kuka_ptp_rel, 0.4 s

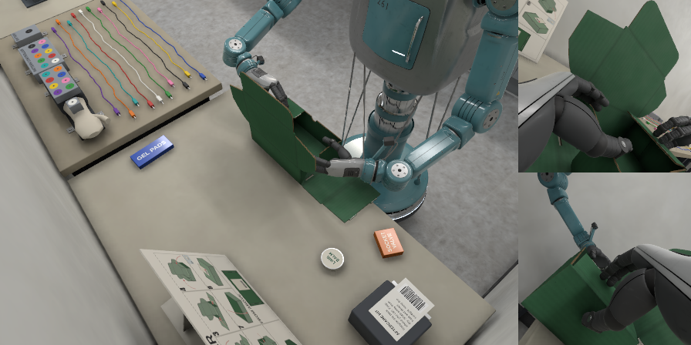R joints 39 29 -38 75 112 -68 -93, 481 -86 880, 10 58 -81, -13 81 57, 57, tips 15 11 124, 21 84 126, 4 83 125. L joints 9 12 -5 80 111 -50 -21, 484 103 884, 3 -100 -8, -99 -2 -15, 62, tips 21 -10 125, 21 -86 125, 5 -88 125. Torso joints 326. Base. Camera 946 589 1700, -29 -51 -81, -81 58 -8

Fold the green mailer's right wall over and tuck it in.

R: PTP_REL {A1 1.89, A2 1.25, A3 -6.13, A4 5.01, A5 -11.60, A6 5.43, A7 10.13}
R: GRIP(56.6)
R: SET_index({index_x -0.1, index_y 2.5, index_z -1.1})
L: GRIP(62.4)
